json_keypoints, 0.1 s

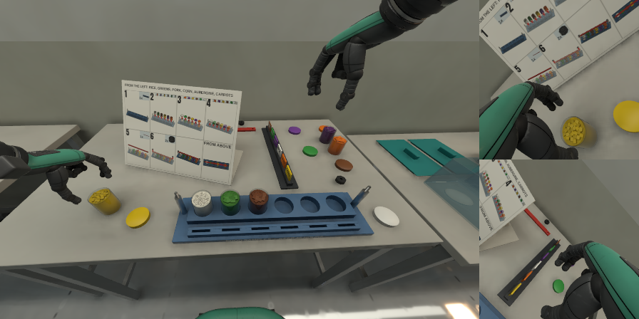R 479 -201 310, 0 -1 -100, 97 26 -1, 64, tips 15 7 125, 24 86 126, 7 87 125, -10 40 66, -22 39 59. L 420 364 108, 0 -1 -100, -97 26 0, 68, tips 15 -5 124, 24 -88 125, 6 -88 125, -10 -40 66, -21 -39 60. Base. Head -2 34. Camera 150 -3 436, 74 -3 -68, -4 -100 1
{"right": {"points": [480.1, -199.9, 429.9, 438.8, -211.8, 310.3, 520.2, -190.3, 309.7], "thumb": [14.8, 7.3, 124.5], "index": [23.9, 86.4, 125.6], "middle": [6.7, 86.5, 125.3], "ring": [-9.8, 40.1, 65.7], "little": [-21.8, 39.5, 59.2]}, "left": {"points": [420.5, 364.8, 228.1, 377.7, 375.3, 108.2, 462.6, 352.8, 108.0], "thumb": [15.1, -5.2, 124.4], "index": [23.7, -87.8, 125.4], "middle": [6.2, -88.3, 125.3], "ring": [-9.6, -40.4, 65.9], "little": [-21.5, -39.1, 60.0]}, "base": [0.0, 0.0, 0.000], "head": [-0.040, 0.602]}

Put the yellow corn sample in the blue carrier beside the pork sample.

{"right": {"points": [480.1, -200.0, 430.0, 438.8, -211.9, 310.3, 520.2, -190.5, 309.7], "thumb": [14.9, 7.4, 124.6], "index": [23.9, 86.6, 125.6], "middle": [6.7, 86.7, 125.4], "ring": [-9.9, 40.0, 65.4], "little": [-21.6, 39.5, 59.3]}, "left": {"points": [420.7, 364.8, 215.8, 377.8, 375.4, 95.8, 462.8, 352.9, 95.7], "thumb": [15.3, -4.9, 124.4], "index": [23.7, -88.8, 125.4], "middle": [6.1, -87.7, 125.3], "ring": [-9.6, -40.4, 65.7], "little": [-21.0, -38.4, 59.3]}, "head": [-0.038, 0.600]}
